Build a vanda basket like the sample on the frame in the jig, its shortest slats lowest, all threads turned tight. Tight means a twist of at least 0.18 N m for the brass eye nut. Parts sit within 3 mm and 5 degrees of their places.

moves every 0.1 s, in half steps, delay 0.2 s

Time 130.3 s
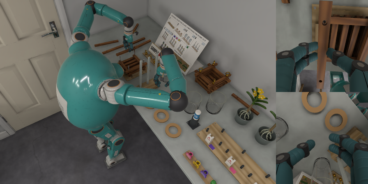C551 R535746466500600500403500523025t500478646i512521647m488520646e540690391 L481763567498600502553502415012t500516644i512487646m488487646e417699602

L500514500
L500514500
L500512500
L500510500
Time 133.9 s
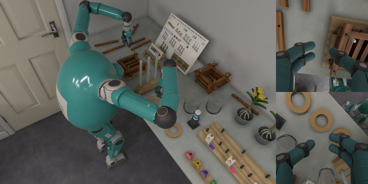C551 R536745443500600500403500523025t500478646i512521647m488520646e525688369 L478766586500600499563500423025t500522646i512479646m488479646e406700603

L498508516503498500500
R499500499 L499502504
hold
hold
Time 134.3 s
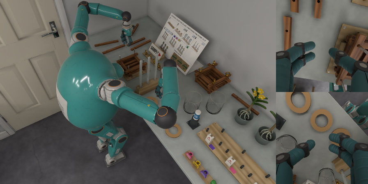C551 R536745443500600500403500523025t500478646i512521647m488520646e525688369 L477768591500600500566500425025t500522646i512479646m488479646e405701603

hold
B501503497
B502509491
B502516484
B503522478
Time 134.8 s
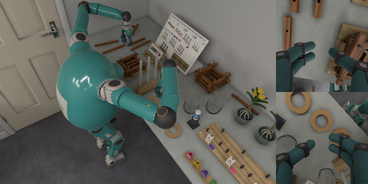C551 R536745443500600500403500524025t500478646i512521647m488520646e523688369 L478768591500600500565500424025t500522646i512479646m488479646e405701605

B504527473
B505531469
L501502501 B506533466
B506534464
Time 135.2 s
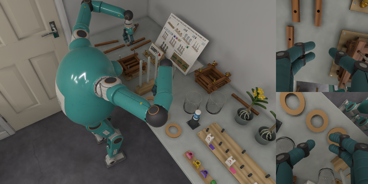C551 R530745445500600500405500531025t500478646i512521647m488520646e510688373 L482768597500600500560500420025t500522646i512479646m488479646e412701617

B506534465
B505533467
B505530469
B504525473
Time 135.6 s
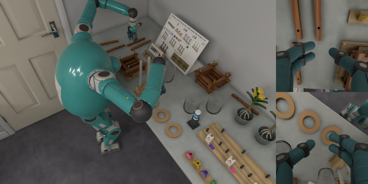C551 R521745449500600500409500540025t500478646i512521647m488520646e494688379 L491768605500600500551500414025t500522646i512479646m488479646e422701632

B504520479
B503515485
B501509491
hold
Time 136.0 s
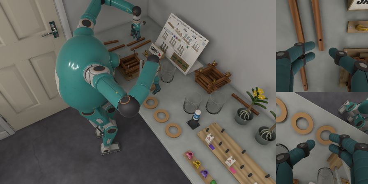C551 R516745452500600500412501547025t500478646i512521647m488520646e485688384 L497768610500600500544500410025t500522646i512479646m488479646e430701641

hold
hold
hold
hold
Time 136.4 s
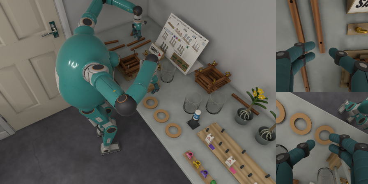C551 R515745452500600500412500548025t500478646i512521647m488520646e484688384 L497768610500600500544500410025t500522646i512479646m488479646e430701641

hold
hold
hold
hold
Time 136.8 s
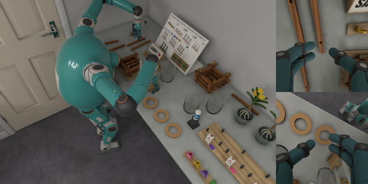C551 R515745452500600500412500548025t500478646i512521647m488520646e484688384 L498768611500600500544500410025t500522646i512479646m488479646e430701641

hold
L500504508500498500500
L501512518500496500500
L504522535500494500500
L505532551500492500500
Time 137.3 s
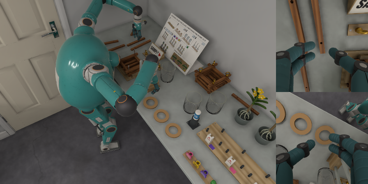C551 R515745452500600500412500548025t500478646i512521647m488520646e484688384 L498769612500600500545500411025t500522646i512479646m488479646e430701642

L505542568500488500500
L507548578500486500500
L507546572500486500500
L504538558501490499500
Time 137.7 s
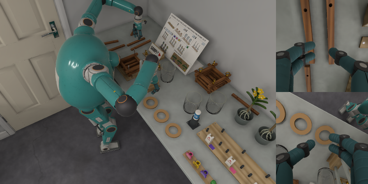C551 R515745452500600500412500548025t500478646i512521647m488520646e484688384 L499778626500600500552500415025t500522646i512479646m488479646e428704642

L503524540501492499500
L503514525
L500506511
hold
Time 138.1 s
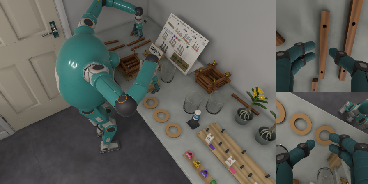C551 R515745452500600500412500548025t500478646i512521647m488520646e484688384 L500783636500600500557500418025t500522646i512479646m488479646e428707643

L500500500
hold
L499502499
L496508490
L492518483
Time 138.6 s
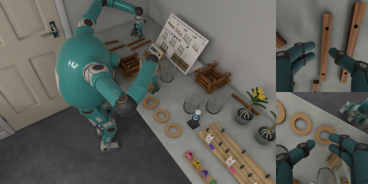C551 R515745452500600500412500548025t500478646i512521647m488520646e484688384 L500784636500600500557500418025t500522646i512479646m488479646e428707643

L492530483
L493536487
L496530493
L499520499
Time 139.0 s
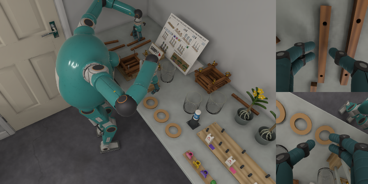C551 R515745452500600500412500548025t500478646i512521647m488520646e484688384 L498790633500600500557500418025t500522646i512479646m488479646e428709643

L500510500
Lt500501500
hold
hold
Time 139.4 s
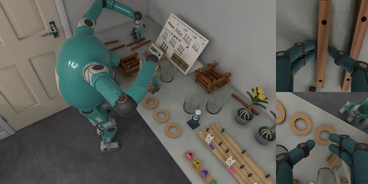C551 R515745452500600500412500548025t500478646i512521647m488520646e484688384 L498792632500600500557500418025t500521645i512479646m488479646e428710643

Lt500496500i500505500m500505500
L500502500
hold
Lt500496500i500505500m500505500
Lt500496500i500505500m500505500
Lt500498500i500505500m500505500
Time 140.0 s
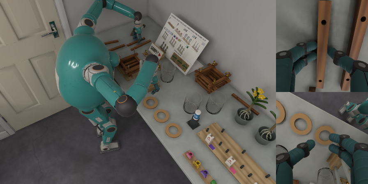C551 R515745452500600500412500548025t500478646i512521647m488520646e484688384 L498792632500600500557500418018t500518645i512484646m488484646e428710643

Lt500495498i500503498m500503498
L499500501t500484493i500511495m500511495
L499490501t500475488i500517492m500517492
L501472501t500474486i500519491m500519491
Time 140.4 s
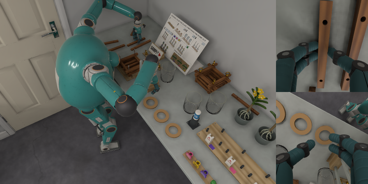C551 R515745452500600500412500548025t500478646i512521647m488520646e484688384 L498792632500600500557500418014t500518645i512486646m488486646e428710643

L503442500t500474487i500520491m500520491
L501418499t500475487e490462499
L500400494500496500500e489456497
L499394487499492501500
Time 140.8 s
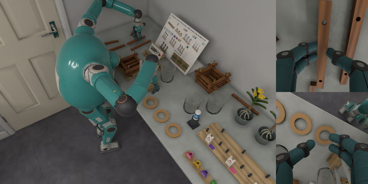C551 R515745452500600500412500548025t500478646i512521647m488520646e484688384 L498783633500600500557500418012t500515644i512486646m488486646e427705643

L497412469499482501500
L499438450501470501500
L498464429501456501500
L496480414500448500500
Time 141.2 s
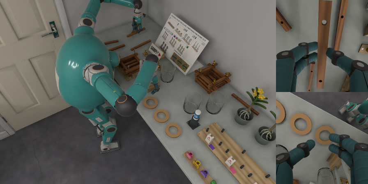C551 R515745452500600500412500548025t500478646i512521647m488520646e484688384 L498763628500600500565500424012t500515644i512487646m488486646e425698642

L495488398500438500500
L494490388500432500500
L495492384499428499500e550494485
L494492383499426499500e557490481
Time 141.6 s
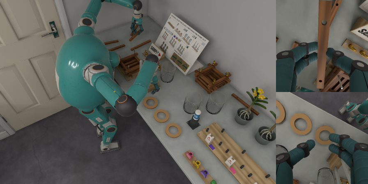C551 R515745452500600500412500548025t500478646i512521647m488520646e484688384 L497759608500600501590500457012t500515644i512487646m488486646e431698641

L494492383499428501500e565490475
L494494385499430501500
L495492398499436499500
L494498411499444499500
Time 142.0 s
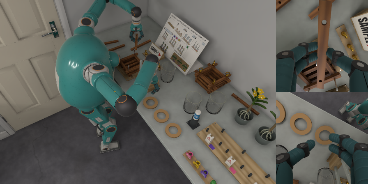C551 R515745452500600500412501548025t500478646i512521647m488520646e484688384 L495757583500600501600500509012t500515644i512487646m488486646e445695635

L495500429499456501500
L498506446499466501500
L499512465500476500500
L499514482499488499500
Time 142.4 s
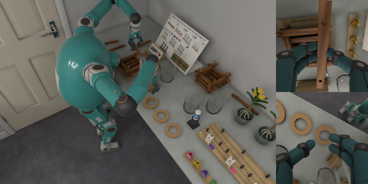C551 R515745452500600500412500548025t500478646i512521647m488520646e484688384 L493757565500600501589500545012t500515644i512487646m488486646e457695628

L499508493497496500500
L499504499
hold
L500500500500500500500
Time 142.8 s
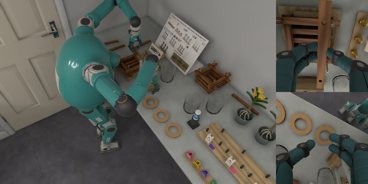C551 R515745452500600500412500548025t500478646i512521647m488520646e484688384 L493759561500600500585500552012t500515644i512487646m488486646e459696627

L503500500
L507502501
L511506503
L518510504499498501500
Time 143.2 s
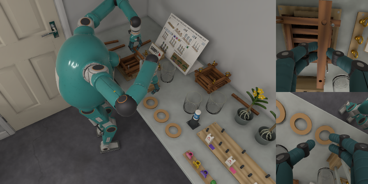C551 R515745452500600500412500548025t500478646i512521647m488520646e484688384 L494759561500600500585500552012t500515644i512487646m488486646e459696627

L523512506
L518512504500500503500
L511510503
L506508500
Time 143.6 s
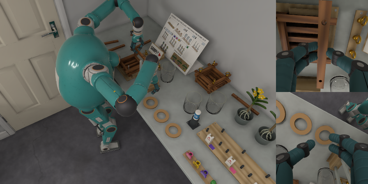C551 R515745452500600500412500548025t500478646i512521647m488520646e484688384 L498761562498600499585502553012t500515644i512487646m488486646e460698626

hold
L500506500
L500510500
L500514500
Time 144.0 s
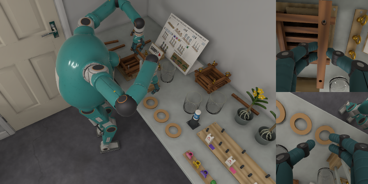C551 R515745452500600500412500548025t500478646i512521647m488520646e484688384 L499763562498600499585502553012t500515644i512487646m488486646e461699626

L500514500
L500514500
L500512500
hold
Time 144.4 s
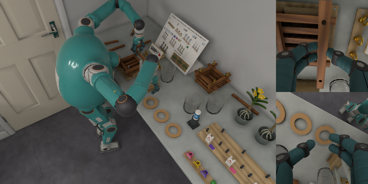C551 R515745452500600500412500548025t500478646i512521647m488520646e484688384 L499766562498600499585502553012t500515644i512487646m488486646e461701626

hold
hold
L499512501
L499524501e501506501
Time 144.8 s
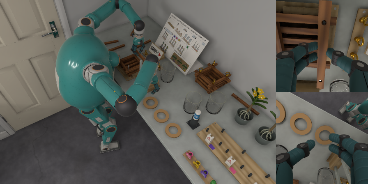C551 R515745452500600500412500548025t500478646i512521647m488520646e484688384 L499767562498600499585502553012t500515644i512487646m488486646e461701626

L500536500e503512500
L500540500e504518499
L500532500
L500522500
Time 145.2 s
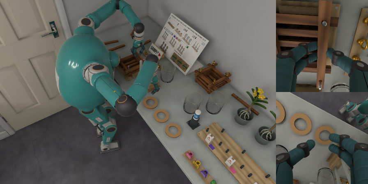C551 R515745452501600500412501548025t500478646i512521647m488520646e484688384 L499774562498600499585502553012t500515644i512487646m488486646e462704626

L500510500
hold
hold
Lt500481491i500516493m500516493
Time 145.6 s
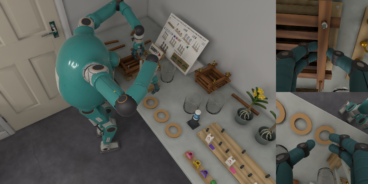C551 R515745452500600500412500548025t500478646i512521647m488520646e484688384 L499776562498600499585502553012t500515644i512487646m488487646e462706626

Lt500494498i500506498m500506498
Lt500501500i500499500m500499500
Lt500502500i500498500m500498500
Lt500502500i500497500m500497500
Lt500503500i500496500m500496500
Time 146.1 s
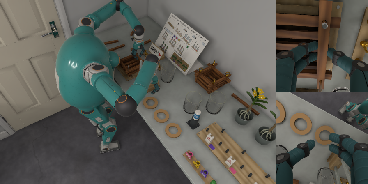C551 R515745452500600500412500548025t500478646i512521647m488520646e484688384 L498776562498600499585502553015t500518645i512485646m488485646e462706626

Lm500497500
Lt500501500i500497500m500497500
Lt500501500i500497500m500497500
hold
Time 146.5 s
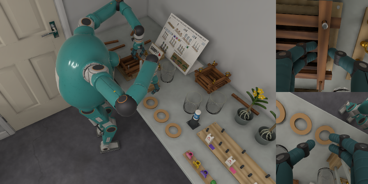C551 R515745452500600500412500548025t500478646i512521647m488520646e484688384 L498777562498600499585502553022t500521645i512482646m488482646e462706626

hold
L500498500t500501500
L500496500
L500486500501500499500
L500472500
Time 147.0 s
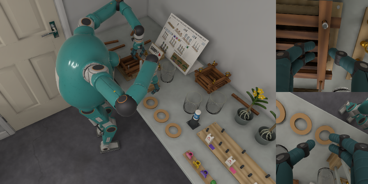C551 R515745452500600500412500548025t500478646i512521647m488520646e484688384 L498776562498600499585502553025t500522645i512479646m488479646e462705626

L500448500500500497500
L500430503
L498432521501504499500
L497450545503510500500
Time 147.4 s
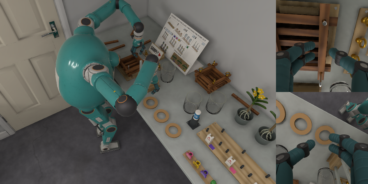C551 R515745452500600500412500548025t500478646i512521647m488520646e484688384 L498766563500600500585500553026t500522645i512479646m488479646e461700627

L497478579500516500500
L495502606499522501500
L492518617500524500500
L492524617500524500500e422500535
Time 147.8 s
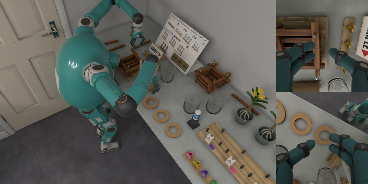C551 R515745452500600500412500548025t500478646i512521647m488520646e484688384 L498760578500600500590500543026t500522645i512479646m488479646e448697634

L491526619501526501500
L491526619501526501500
L492528617501524499500
L492530617501524499500
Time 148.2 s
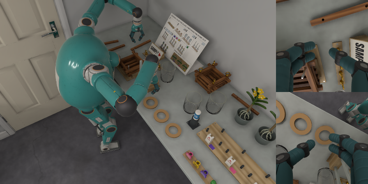C551 R515745452500600500412500548025t500478646i512521647m488520646e484688384 L496765604500600500597500525026t500522645i512479646m488479646e432698641

L491528619501526501500
L491526619501526501500
L492526617500526500500
L492528617501526499500
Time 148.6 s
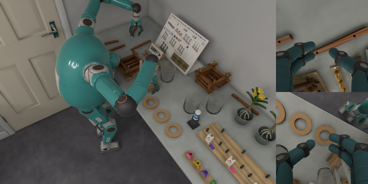C551 R515745452500600500412500548025t500478646i512521647m488520646e484688384 L495771629499600500600501507026t500522645i512479646m488479646e423700643

L492528617501526499500e496508501
L492528617500526500500e506510500
L491526616501526501500
L491530613501524501500
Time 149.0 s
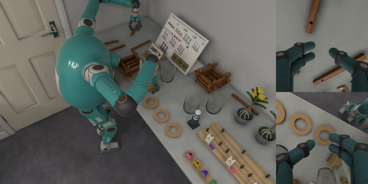C551 R515745452501600500412501548025t500478646i512521647m488520646e484688384 L494777655500600499599500488026t500522645i512479646m488479646e422702643

L494524605501522499500
L494520588501520499500
L494514562503514500500
L498510538503508500500
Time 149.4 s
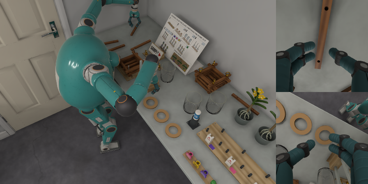C551 R515745453500600500412500548025t500478646i512521647m488520646e484688384 L492783678500600499596500472026t500522645i512479646m488479646e428709643

L500504517500504500500
L501502504500502500500
hold
hold
